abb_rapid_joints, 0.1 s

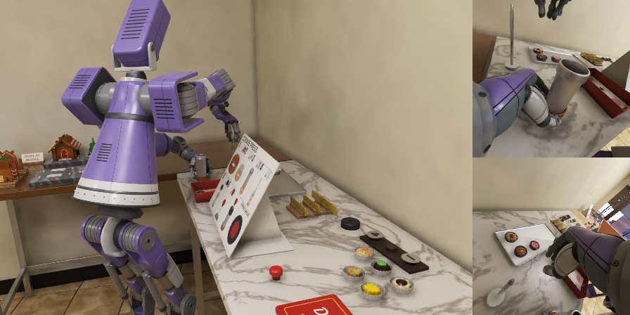R joints 116 -1 -123 50 -77 112 -23, 527 -110 174, -7 -11 -99, -39 -91 13, 19, tips 15 30 124, 23 64 126, 7 64 125, -10 41 66. L joints 60 24 -55 63 108 -69 -27, 431 6 16, -63 -43 -65, -56 83 0, 33, tips 14 -13 124, 13 -77 125, 6 -45 64, -10 -43 57. Torso joints 491. Base. Camera -997 -922 559, 85 45 -26, 45 -89 -4
T_ROB_R: MoveAbsJ [115.6,-1.2,-123.5,50.3,-77.0,111.9,-23.2], vmax, fine, tool0;
T_ROB_R: g_MoveTo 18.9;
T_ROB_R: Set_thumb [15.3,29.8,124.4];
T_ROB_R: Set_index [23.4,63.7,125.8];
T_ROB_R: Set_middle [6.5,63.7,125.4];
T_ROB_R: Set_ring [-9.8,40.5,66.4];
T_ROB_L: MoveAbsJ [59.7,24.3,-54.9,63.3,107.8,-69.2,-26.9], vmax, fine, tool0;
T_ROB_L: g_MoveTo 33.1;
T_ROB_L: Set_thumb [14.3,-12.7,124.0];
T_ROB_L: Set_index [13.4,-76.9,125.1];
T_ROB_L: Set_middle [6.2,-44.6,63.9];
T_ROB_L: Set_ring [-10.0,-43.0,56.7];
Set_torso [491.0];
Set_base [0.0,0.0,0.0];

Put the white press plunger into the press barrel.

T_ROB_R: MoveAbsJ [117.0,-1.4,-121.0,58.1,-93.0,105.7,-38.3], vmax, fine, tool0;
T_ROB_R: Set_thumb [15.4,29.5,124.5];
T_ROB_R: Set_index [23.4,63.9,125.8];
T_ROB_R: Set_middle [6.5,64.3,125.6];
T_ROB_R: Set_ring [-9.7,40.6,66.5];
T_ROB_L: MoveAbsJ [59.8,24.4,-54.9,63.5,107.7,-69.1,-26.7], vmax, fine, tool0;
T_ROB_L: g_MoveTo 17.9;
T_ROB_L: Set_thumb [17.3,-46.7,116.0];
T_ROB_L: Set_index [18.4,-44.9,116.0];
T_ROB_L: Set_middle [6.2,-44.6,62.9];
T_ROB_L: Set_ring [-10.0,-43.0,55.7];
Set_base [-0.1,-0.1,0.0];
